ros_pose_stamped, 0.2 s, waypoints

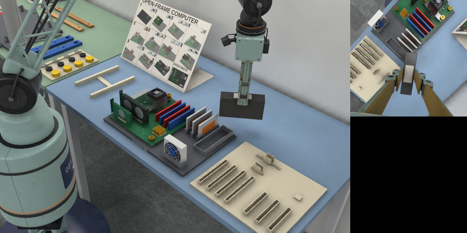R 752 87 959, 1 1 -100, 15 99 1, 39. Base. Camera 521 -1058 1744, 0 79 -61, 100 0 1
pose: {position: {x: 0.7522, y: 0.0867, z: 0.9588}, orientation: {x: 0.073, y: 0.997, z: 0.004, w: 0.006}}
gripper: {position: 0.0392}
base: {forward: 0.0000, left: 0.0000, turn_left: 0.000}

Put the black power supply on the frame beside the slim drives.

pose: {position: {x: 0.6988, y: 0.0556, z: 0.9625}, orientation: {x: -0.196, y: 0.981, z: -0.002, w: 0.002}}
gripper: {position: 0.0296}
base: {forward: -0.0004, left: 0.0004, turn_left: 0.000}
